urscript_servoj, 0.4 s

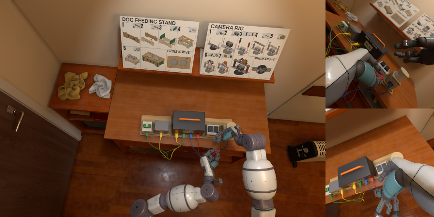R joints 136 3 -73 30 95 -83 60, 1016 87 987, -35 65 -68, 79 -18 -58, 14, tips 21 34 153, 23 82 155, 9 54 93. L joints 90 21 -47 102 -9 -84 138, 957 47 884, 84 -42 -35, -41 -91 10, 0, tips 14 -48 152, 29 -72 156, 9 -56 78. Torso joints 221. Base. Camera 618 284 2181, 36 13 -93, 35 -94 1
servoj([2.3717, 0.0606, -1.2775, 0.5184, 1.6518, -1.4453, 1.0504]) # right
rq_move(226) # right
set_thumb([0.021, 0.034, 0.153]) # right
set_index([0.023, 0.082, 0.155]) # right
set_middle([0.009, 0.054, 0.093]) # right
servoj([1.5669, 0.3618, -0.8152, 1.7889, -0.1489, -1.4633, 2.4098]) # left
rq_move(255) # left
set_thumb([0.014, -0.048, 0.152]) # left
set_index([0.029, -0.072, 0.156]) # left
set_middle([0.009, -0.056, 0.078]) # left
set_torso([0.221])
set_base([0.000, 0.000, 0.0000])

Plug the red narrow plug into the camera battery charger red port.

servoj([2.3169, 0.1759, -1.2152, 0.6238, 1.7594, -1.5601, 1.2712]) # right
set_thumb([0.021, 0.033, 0.153]) # right
set_middle([0.008, 0.054, 0.093]) # right
servoj([1.5763, 0.5137, -0.7701, 1.8543, 0.1856, -1.1428, 2.2168]) # left
set_thumb([0.024, -0.069, 0.145]) # left
set_index([0.029, -0.048, 0.146]) # left
